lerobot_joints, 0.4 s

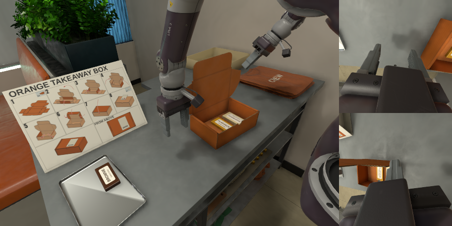R joints 24 46 9 90 63 40 -82, 566 -275 204, 43 44 -79, 20 -90 -39, 0. L joints -2 45 12 95 1 27 3, 484 170 125, 0 -1 -100, 3 -100 1, 62. Torso joints 784. Base. Camera 90 428 498, 71 -43 -56, -55 -83 -7
{"right_j1.pos": 24.2, "right_j2.pos": 45.7, "right_j3.pos": 8.6, "right_j4.pos": 90.2, "right_j5.pos": 63.4, "right_j6.pos": 40.1, "right_j7.pos": -82.5, "right_grip.pos": 0, "left_j1.pos": -2.2, "left_j2.pos": 45.5, "left_j3.pos": 12.0, "left_j4.pos": 95.1, "left_j5.pos": 1.2, "left_j6.pos": 27.0, "left_j7.pos": 2.7, "left_grip.pos": 66, "t1.pos": 783.5, "forward.pos": 0.0, "left.pos": 0.0, "turn_left.pos": 0.0}

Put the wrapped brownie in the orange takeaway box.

{"right_j1.pos": 24.3, "right_j2.pos": 45.6, "right_j3.pos": 8.6, "right_j4.pos": 90.3, "right_j5.pos": 63.4, "right_j6.pos": 40.1, "right_j7.pos": -82.5, "right_grip.pos": 0, "left_j1.pos": 10.0, "left_j2.pos": 53.2, "left_j3.pos": 10.0, "left_j4.pos": 85.2, "left_j5.pos": 0.0, "left_j6.pos": 31.5, "left_j7.pos": -7.8, "left_grip.pos": 66, "t1.pos": 783.5, "forward.pos": 0.0, "left.pos": 0.1, "turn_left.pos": 0.0}
